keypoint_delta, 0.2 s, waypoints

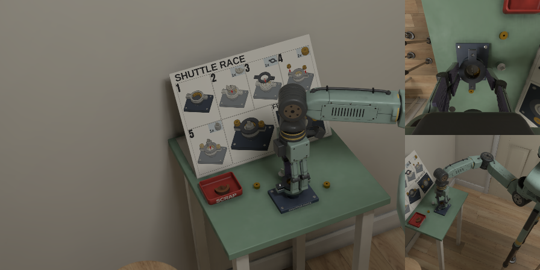R 123 1230 1265, 0 100 0, -35 0 94, 56. Base. Camera 1304, -6 64 76, 100 9 0

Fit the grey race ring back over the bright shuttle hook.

R500504500497500511503500489 B499500500
